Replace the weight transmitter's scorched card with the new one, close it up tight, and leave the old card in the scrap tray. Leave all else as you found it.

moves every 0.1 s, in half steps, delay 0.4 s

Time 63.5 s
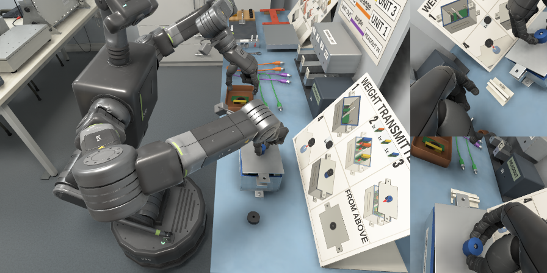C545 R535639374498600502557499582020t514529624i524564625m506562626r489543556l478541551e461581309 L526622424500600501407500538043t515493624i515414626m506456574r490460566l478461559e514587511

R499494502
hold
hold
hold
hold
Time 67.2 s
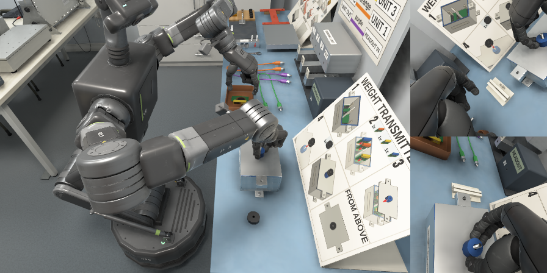C545 R535642375496600498560504580024t514525625i524565625m506563625r489543556l478541551e463579311 L526622424500600501407500538043t515493624i515414626m506456574r490460566l478461559e514587511

Rt500495500
Rr501497504
Rr501498504l500500502
R499494502r500499505
R499470502r500500502l500500502
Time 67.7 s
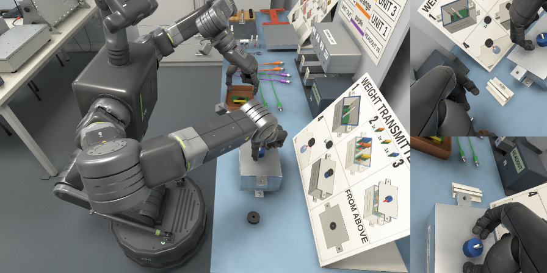C545 R535642375496600498560504580046t515516624i524576625m506577625r490542560l478539555e463579311 L526622424500600501407500538043t515493624i515414626m506456574r490460566l478461559e514588511

R497442500r500500502
R495418487l501500502
R490414469500504500500
R486440446501516498500
R480478427501530498500
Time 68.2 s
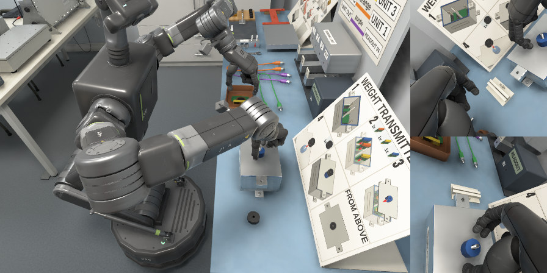C545 R535639375496600498560504580048t514515625i524577625m506578625r490540565l478539558e462579311 L526622424500600501407499538043t515493624i515414626m506456574r490460566l478461559e514588511

R477504408500540497500
R473512396500542497500
R472512387500540497500
R472514390500538497500
R477526408500534497500
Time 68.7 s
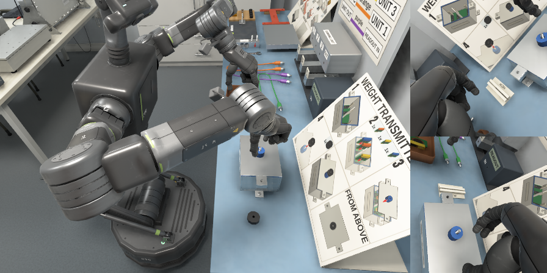C545 R533626362497600499571503571048t514515625i524577625m506578625r490540566l479539560e453577307 L526622424500600500407500538043t515493624i515414626m506456574r490460566l478461559e514588511

R482544431500526497500
R489570460498516499500
R496586485
R498580499
R499558502
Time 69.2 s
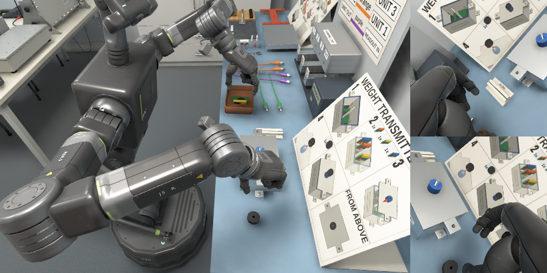C545 R527631336500600501590500544048t514515625i524577625m506578625r490540566l479539560e434588298 L526622424500600501407500538043t515493624i515414626m506456574r490460566l478461559e514588511

R498528503
hold
hold
hold
R499514502
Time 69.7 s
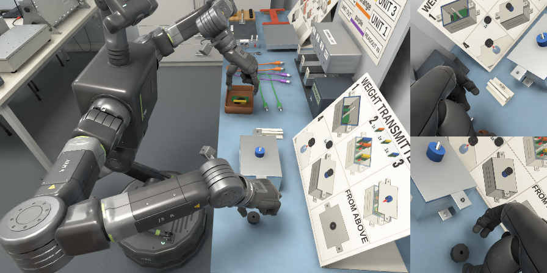C545 R526649333500600500592500540048t514515625i524577625m506578625r490540566l479539560e431596295 L526622424500600501407499538043t515493624i515414626m506456574r490460566l478461559e514588511

R500530500
R499540502
R499536502
R498532503
R499526502
R499516502
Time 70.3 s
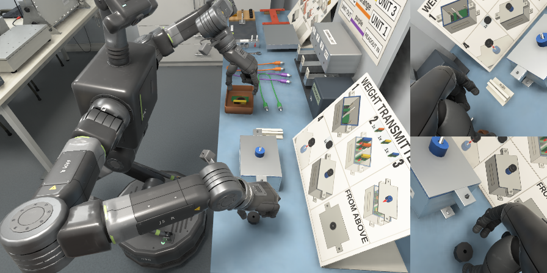C545 R526653333500600500592500540048t514515625i524577625m506578625r490540566l479539560e432597295 L526622424500600501407500538043t515493624i515414626m506456574r490460566l478461559e514588511

hold
hold
hold
R498496503
Rt501503500i500498500m500497500
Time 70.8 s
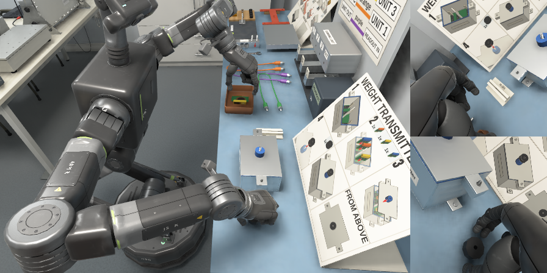C545 R526661333500600500592500540048t514515625i524577625m506578625r490540566l479539560e433598295 L526622424500600501407500538043t515493624i515414626m506456574r490460566l478461559e514588511

Rt501506500i500496500m500495500
Rm500495500
Rt500505500i500496500m500495500
Rt500504500i500496501m500495500
Rt500504500m500495500
Rt500505500i500495500m500495500
Rt500505500i500494500m500495500
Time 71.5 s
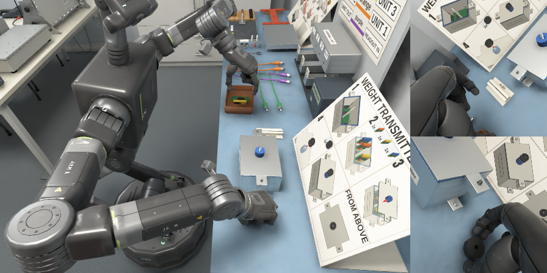C545 R526661333500600500592500540039t515520625i524574625m506574625r490540566l479539560e433598295 L526622424500600501407500538043t515493624i515414626m506456574r490460566l478461559e514588511

R499492502t499500500i500494500m499500500
R499470502t500505499i500498499m500498499
R499444502t501513497i499496498m500496498r500501498l500500498
R499414502t502518495i499494498m500493498r500500497
R499396504t502516496l501500497
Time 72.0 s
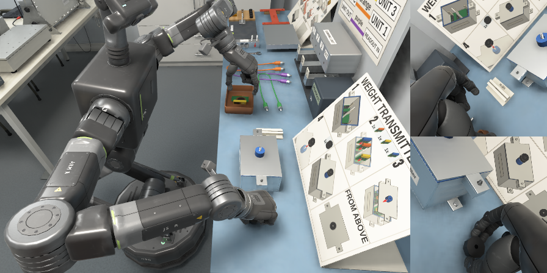C545 R526661333500600500592500540028t515524625i524568626m506567626r490540566l479539560e433598295 L526622424500600501407500538043t515493624i515414626m506456574r490460566l478461559e514588511

R501390513498498499500i499491498m500492498r500500497e504472508
R502402526499494502500t501516496m500491497r500500497l501501497
R506430536499482502500r500500497
R507458546500468500500r500500497l500500498
R510476556500462500500t501517495i498490497r500500497l500500498
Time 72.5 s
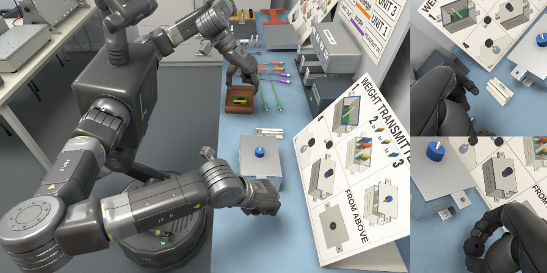C545 R526646333500600500592500540026t515527624i524568626m506567625r490540564l479539557e431595296 L526622424500600501407500538043t515493624i515414626m506456574r490460566l478461559e514588511

R510480563500460500500l500500498
R512480567500460500500
R512480567500460500500t502518495i499491498r499501498l500501499
R513478568501462498500
R512478570501462498500
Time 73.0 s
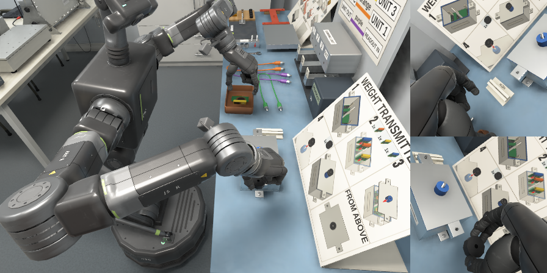C545 R528630342500600500583500556026t515526624i524568625m506566625r491540559l479540554e437587299 L526622424500600501407499538043t515493624i515414626m506456574r490460566l478461559e514588511

R511480569500462500500r500502499l500501499
R510480566500460500500
R508484552502460501500
R507492539502462501500
R507512539500472500500
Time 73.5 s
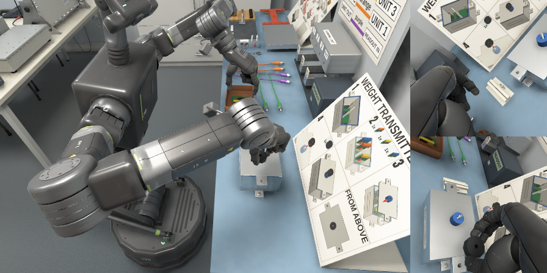C545 R531626358500600499559500581026t515526624i524567626m506566625r490541557l479541552e449580304 L526622424500600501407500538043t515493624i515414626m506456574r490460566l478461559e514588511

R508530545500484500500
R503540534
R500538517
R498524503
hold
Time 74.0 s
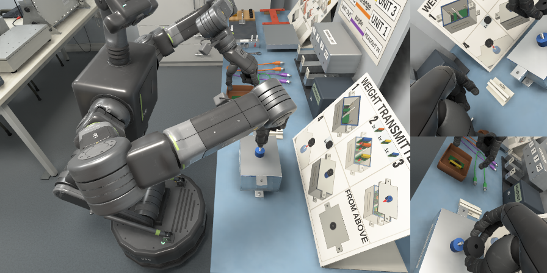C545 R534624371500600500531500595026t515526624i524567626m506566625r490542556l478542551e462579311 L526622424500600501407500538043t515493624i515414626m506456574r490460566l478461559e514587511

hold
R499498502
hold
R499500502
R499504502
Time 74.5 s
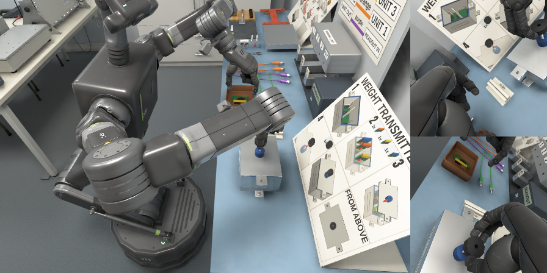C545 R535632375500600500528500596026t515526624i524567626m506566625r490542556l478542551e465580312 L526622424500600501407500538043t515493624i515414626m506456574r490460566l478461559e514587511

R498508499
R498510499
R498510499
R499510502
R497512500
R497510500
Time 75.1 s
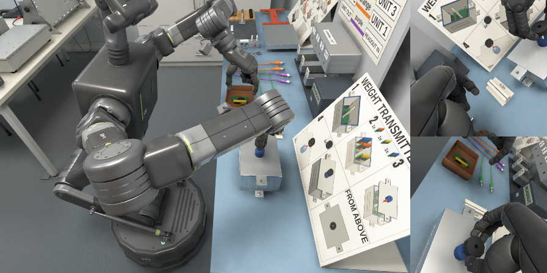C545 R535633375500600500528500596026t515526624i524567626m506566625r490542556l478542551e465581311 L526622424500600501407500538043t515493624i515414626m506456574r490460566l478461559e514587511

hold
hold
hold
Rt502512497i499493498m499494497
Rt501504499i500498499m500498499
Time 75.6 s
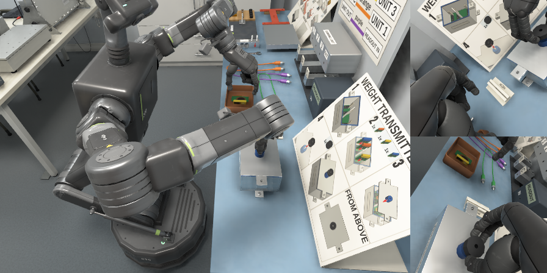C545 R535636375500600500528500596026t516526624i524568626m506566625r490542556l478542551e465582311 L526622424500600501407500538043t515493624i515414626m506456574r490460566l478461559e514587511

Rt500499500i500501500m500501500
Rt500499500i500501500
Rt500498500i500502500m500502500
Rt500498500i500502500m500502500
R498498503t500494500i500506500m500507500r500499502l500499501
Rt500492500i500507500m500509500r500500504l500499504
Rm500507500r500499503l500499503
R499498502m500503500r500499506l501499505
Ri499500500l500500503
Rr500499504l500500503
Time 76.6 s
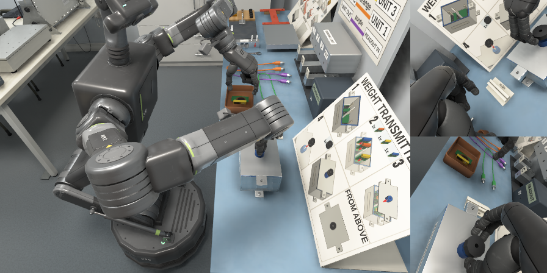C545 R535636374500600500528500596035t515522624i524572626m506571625r490542557l478541551e465582311 L526622424500600501407500538043t515493624i515414626m506456574r490460566l478461559e514587511

R496498509r500500502
R487502535r500500502l500500501
R483504559l500500501
R490502564
R506498553t500506500l501499501
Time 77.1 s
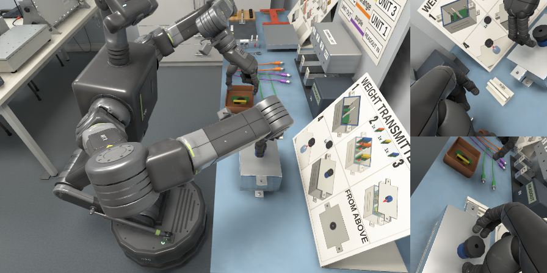C545 R535636375500600500528500596047t515516624i524577626m506578625r490540564l478540557e465582311 L526622424500600501407500538043t515493624i515414626m506456574r490460566l478461559e514587511

R528498537t498509500l501499501
R543498518t495510500e535512520
R545498492t492507499e530530506
R536500469t491502499e513528495
R513498453t494498499
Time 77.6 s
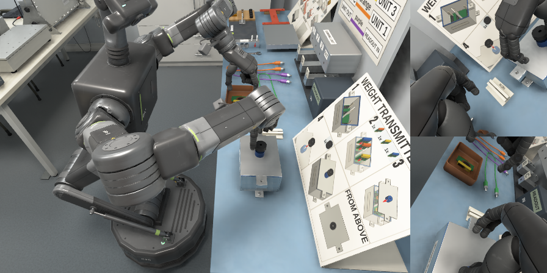C545 R533637385499600499528501596053t519510625i523577626m506578625r490540566l478540559e469579315 L526622424500600501407500538043t515493624i515414626m506456574r490460566l478461559e514587511

R491496454t497495500
R470496467t500494501
R457498485t503492501
R454498509t506492501
R458498532t511496501
